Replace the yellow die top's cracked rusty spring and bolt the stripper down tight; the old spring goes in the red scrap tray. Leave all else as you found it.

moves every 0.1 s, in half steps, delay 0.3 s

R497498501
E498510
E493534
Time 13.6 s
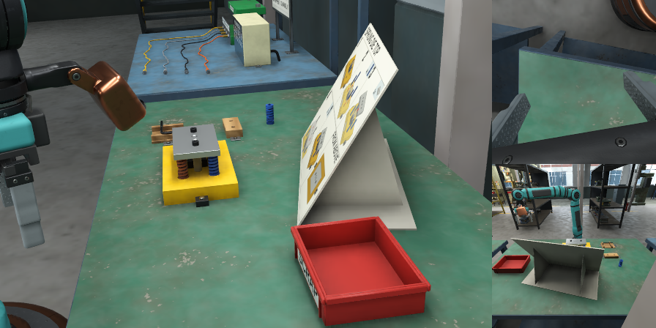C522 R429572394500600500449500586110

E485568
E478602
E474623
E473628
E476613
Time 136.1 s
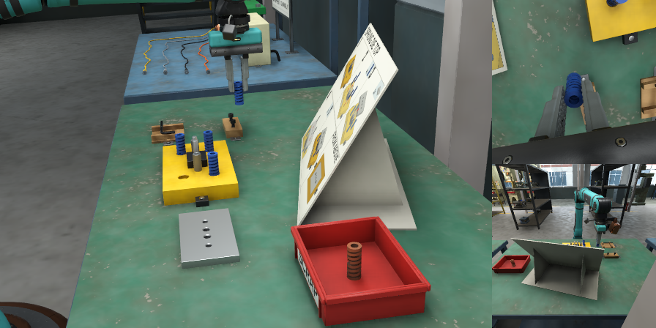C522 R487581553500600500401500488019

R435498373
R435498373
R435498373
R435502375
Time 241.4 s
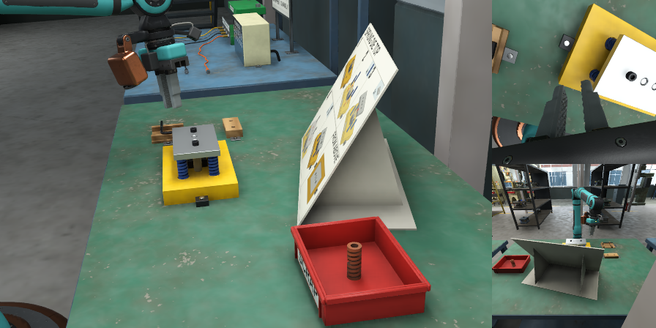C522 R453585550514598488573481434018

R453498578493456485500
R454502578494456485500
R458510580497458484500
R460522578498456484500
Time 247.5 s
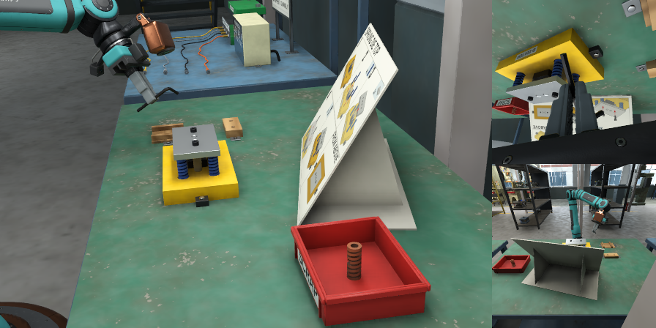C522 R444582550551577463522530593006

R522484441464466506500
R523486443464464506500
R524486444464464506500
R525488447464464504500
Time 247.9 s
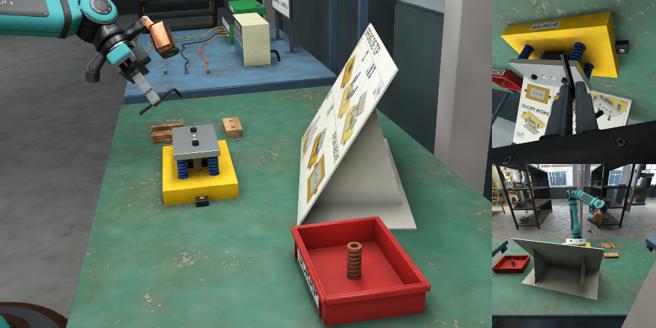C522 R448581540556571458503549587006

R524486449463466504500
R524488450464466505500
R525490451464466505500
R526494454465466505500
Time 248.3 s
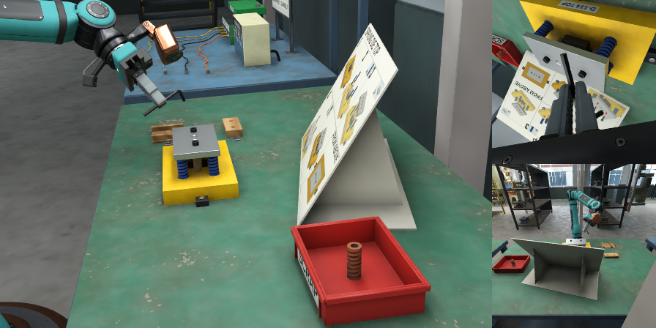C522 R452579531563564456484566573006

R528498455464466504500
R526502459463466505500
R523508465465466506500
R519514477468468505500
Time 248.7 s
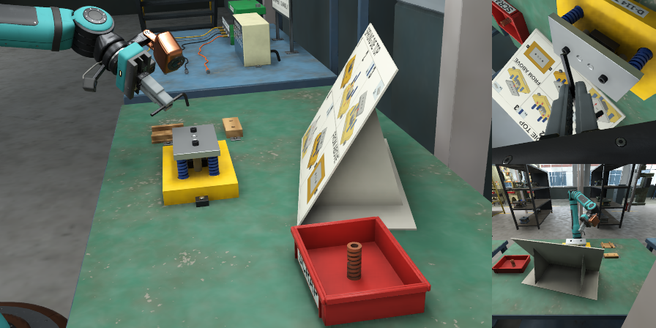C522 R457578523570557457469578554006

R514522486473472504500
R508518494481482502500
hold
hold
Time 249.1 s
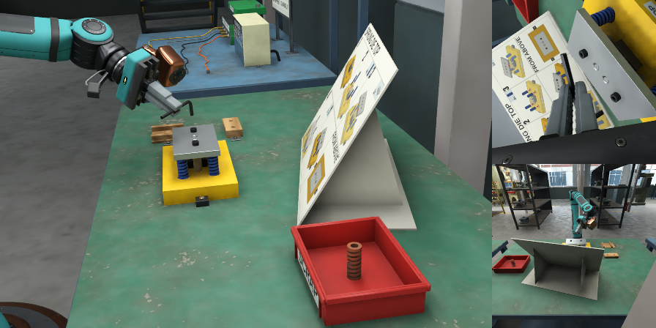C522 R461580517576552460458586530006

hold
hold
hold
R498502501503498501500
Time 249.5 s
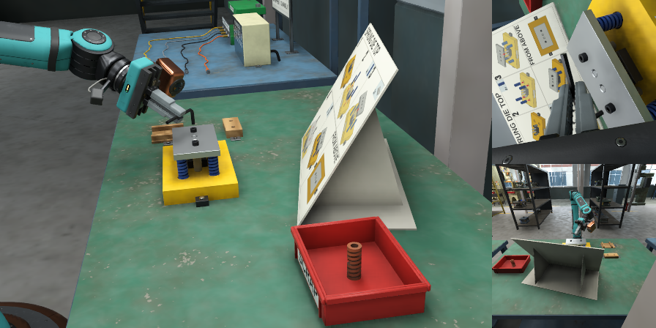C522 R462582517578550461456587522006

R498508501503496501500
R497512499
R499512498
R499512498
R500510500
R497508499
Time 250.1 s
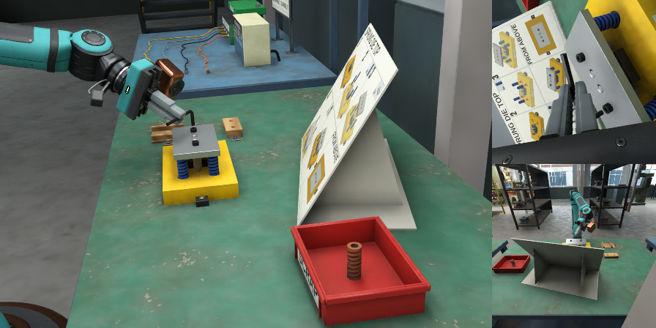C522 R462583517578550463455586522006

hold
hold
hold
hold
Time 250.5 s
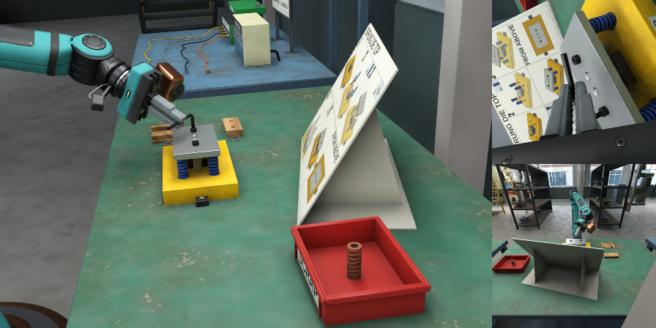C522 R462585517578550463455586522006

hold
hold
R496496500
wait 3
R492498502500514500500
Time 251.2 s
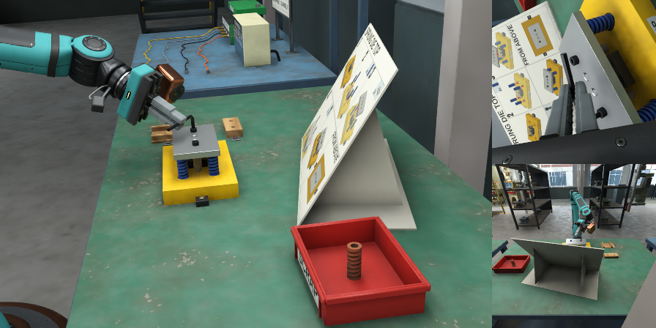C522 R462585517578550463455586522006

R487498504500530500500
R482498509500544500500
R483498510500548500500
R482498512503548501500
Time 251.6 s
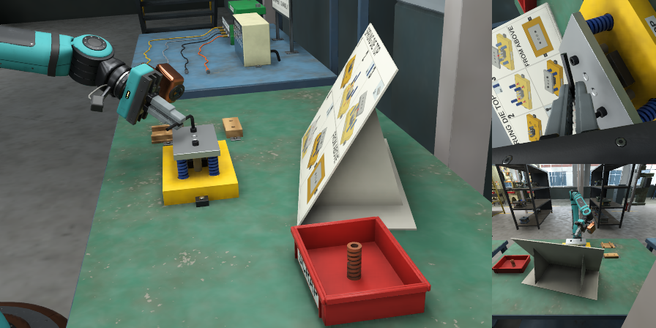C522 R461585517576550458456586525006

R483498513503548500500
R483498515503548500500
R485498516500546500500
R488498514501532498500
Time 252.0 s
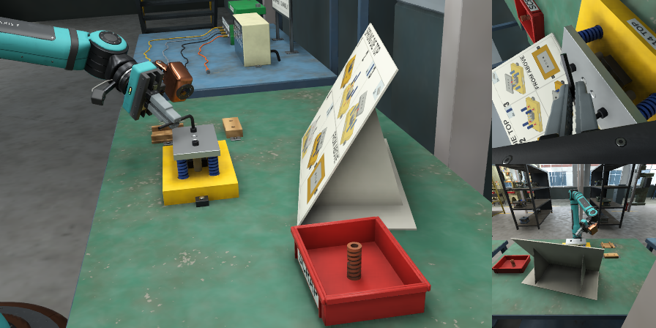C522 R458585519561550439465586536006

hold
hold
hold
hold
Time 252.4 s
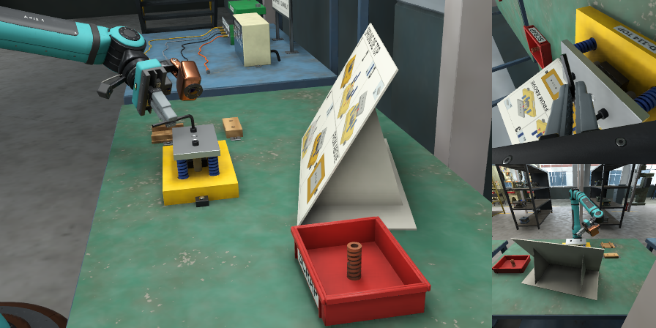C522 R457585520547550427473587542006

R503498499503486499500
R506500494503472499500
R507500493503466499500
R506498495500472500500
R504494498500484500500
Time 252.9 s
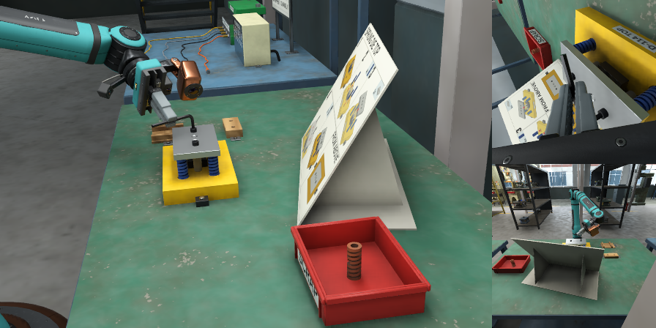C522 R457585520551551430471586541006

R500488500
R500480500
R499474501
R499478499
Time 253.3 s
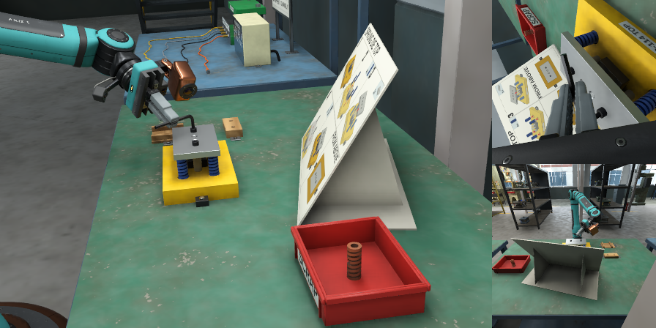C522 R458585519558551437465586537006

R499486499
hold
hold
hold
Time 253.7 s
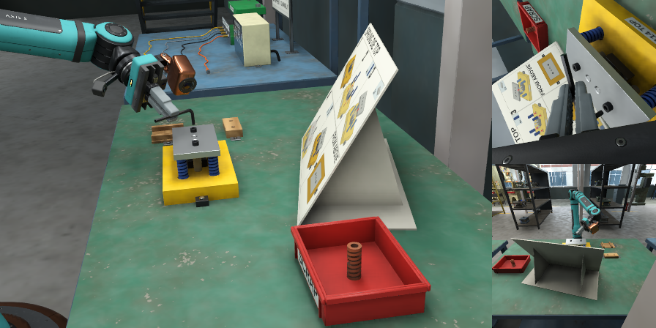C522 R458582520559551437466586537006

R499496472499506499500
R500494446500512500500
R503494419500518500500
R504494410500518500500
R502498422498518499500
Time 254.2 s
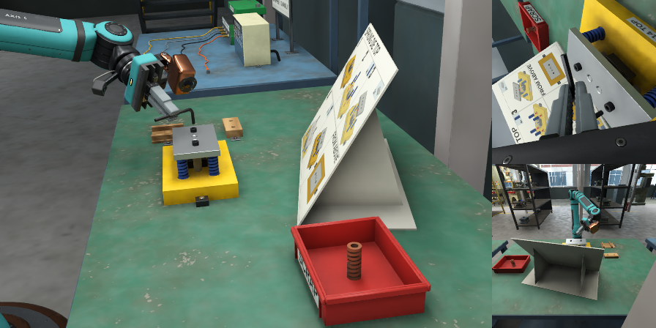C522 R458581518558550436466586538006

R500502439498516499500
R499502464500512500500
hold
hold
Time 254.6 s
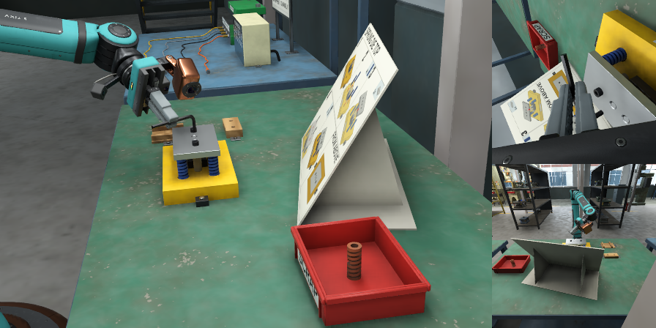C522 R459581504552551431470586541006

hold
R498504499500494500500
R499508497500490500500
R499512494500490500500
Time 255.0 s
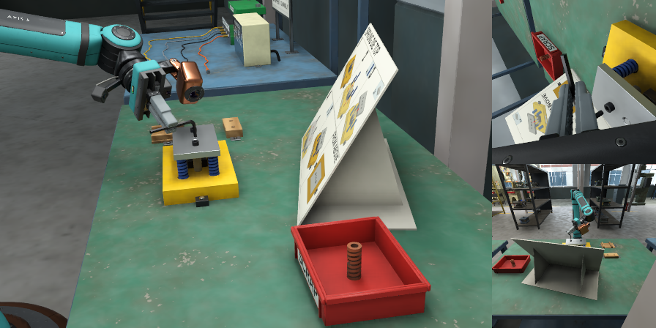C522 R459582501549551429472586542006

R498512496500492500500
R500512497
R500510500
R498508499
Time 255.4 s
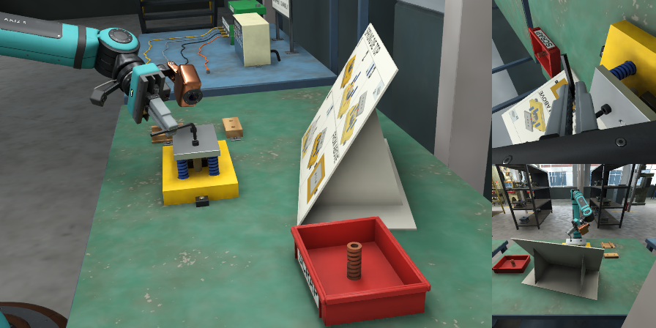C522 R459584500552551431470586541006

hold
hold
hold
R495498504502516501500
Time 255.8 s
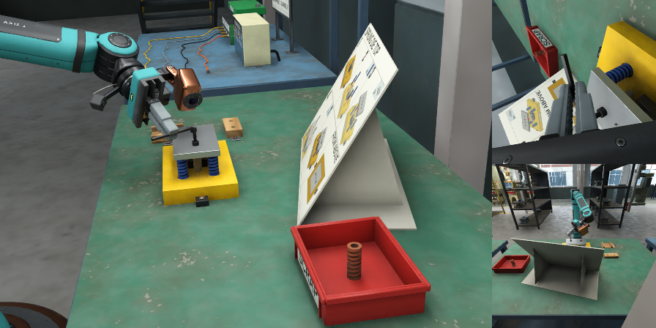C522 R459585500553551432469586540006

R490498510502532501500
R488498516500544500500
R488498518500548500500
R489498519500548500500
R491500518500548500500
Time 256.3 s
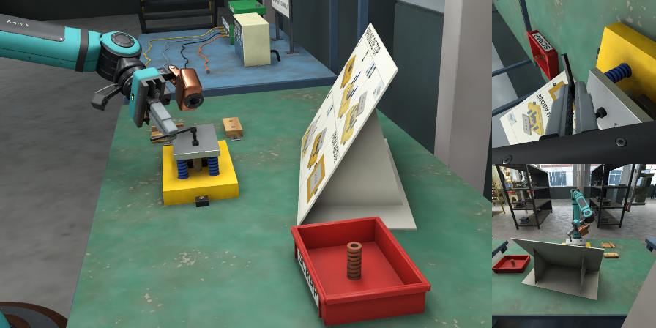C522 R459585501545551427473586544006

R493500519500548500500
R494500519501546498500
R496500516502532499500
hold
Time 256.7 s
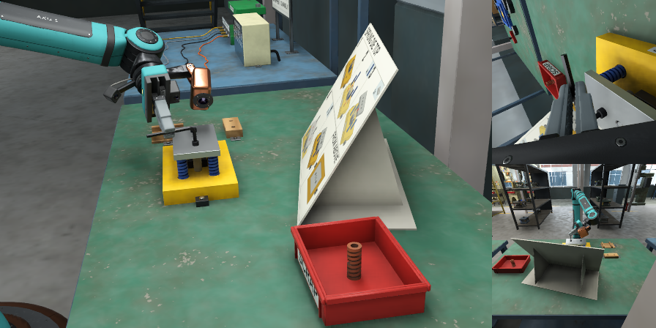C522 R457585504523551417486586549006

hold
hold
R500500496500486500500
R503498490500472500500
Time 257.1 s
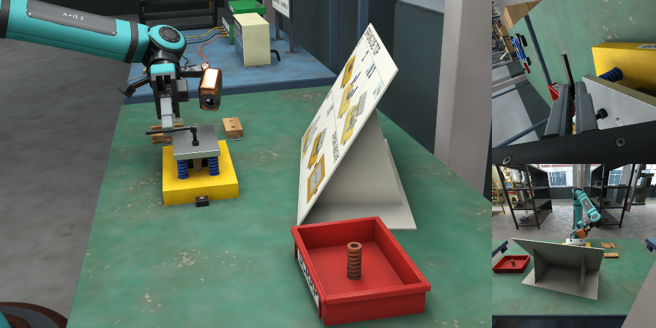C522 R456585506508551414495586550006

R503500488502466498500
R504498490502472498500
R501494494
R500488498
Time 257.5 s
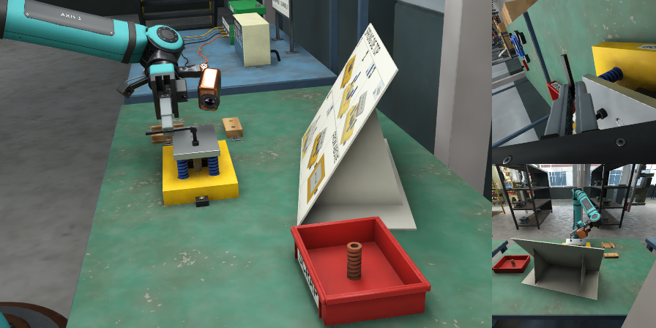C522 R456585505516550415491586550006

R500480500500498500500
R500474500
R498478499
hold
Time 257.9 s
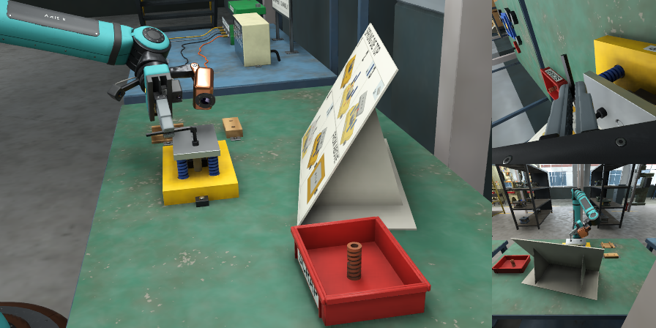C522 R457585504523551417486586549006

hold
hold
R492482512510510492500
R487468525521520485500
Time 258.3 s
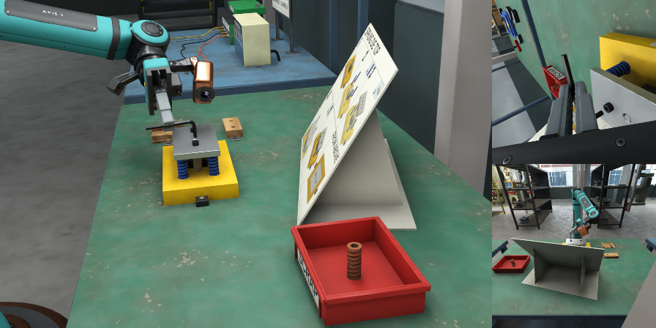C522 R457582504524551417487586549006

R479462544530528479500
R474470559534530477500
R472484570533530478500
R472494577533530477500
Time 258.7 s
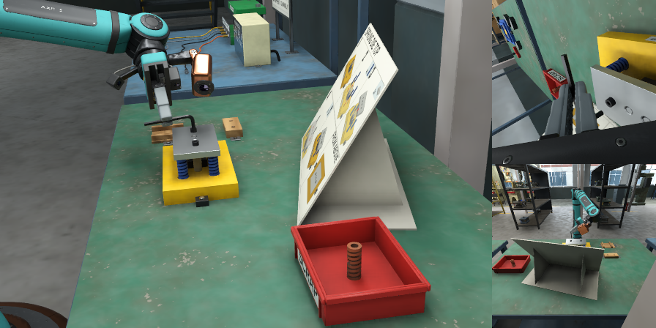C522 R456578508520557420497582558006

R473500579534530476500
R472504580535530477500
R474506583533530477500
R474510584535530478500
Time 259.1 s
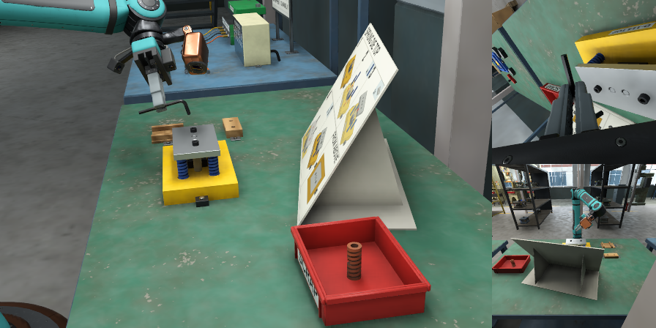C522 R451577520516569429518568571006

R477512586534530476500
R476510585533530477500
R476510586533530477500
R477510586536530478500
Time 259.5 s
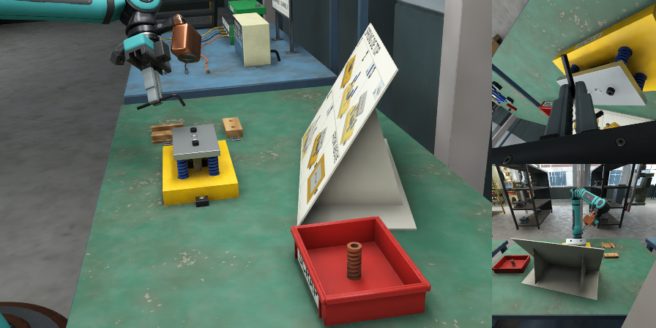C522 R447578534515579441539550577006

R479510586536530478500
R481508588536530478500
R480508587535530476500
R481508588535530476500
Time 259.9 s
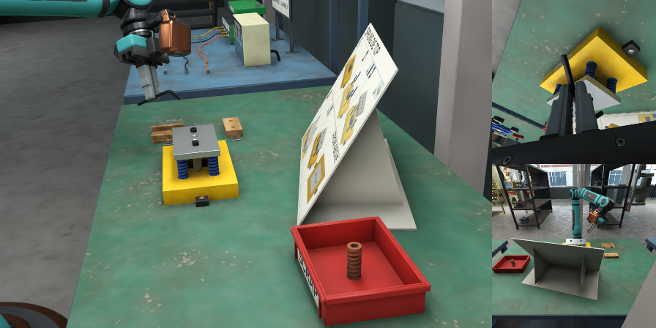C522 R444580548517587454557529577006

R484512587535530477500
R483518586534530478500
R487528584535530478500
R487536579534530476500
